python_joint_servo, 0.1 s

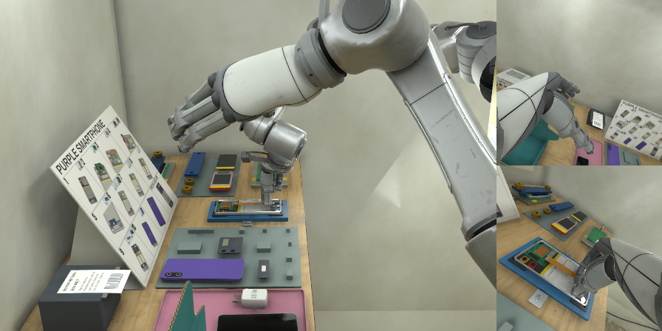R joints 74 63 -93 104 -123 94 -28, 550 -363 29, 13 -4 -99, 5 -100 5, 0, tips 18 40 122, 19 60 124, 7 47 76, -11 44 68. L joints 43 64 -4 131 65 -84 104, 612 264 442, 33 -71 -62, -89 -45 5, 104, tips 9 10 133, 25 -112 135, 7 -113 135, -11 -113 131. Torso joints 722. Base. Camera 580 985 653, 1 -93 -36, -100 1 -4
right.servo_j([1.288, 1.099, -1.626, 1.819, -2.139, 1.647, -0.485])
right.gripper.move(0.000)
right.move_thumb(0.018, 0.040, 0.122)
right.move_index(0.019, 0.060, 0.124)
right.move_middle(0.007, 0.047, 0.076)
right.move_ring(-0.011, 0.044, 0.068)
left.servo_j([0.756, 1.123, -0.065, 2.291, 1.127, -1.471, 1.807])
left.gripper.move(0.104)
left.move_thumb(0.009, 0.010, 0.133)
left.move_index(0.025, -0.112, 0.135)
left.move_middle(0.007, -0.113, 0.135)
left.move_ring(-0.011, -0.113, 0.131)
torso.move(0.722)
base.move(0.000, 0.000, 0.000)

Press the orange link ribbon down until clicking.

right.move_thumb(0.018, 0.042, 0.121)
right.move_index(0.019, 0.059, 0.122)
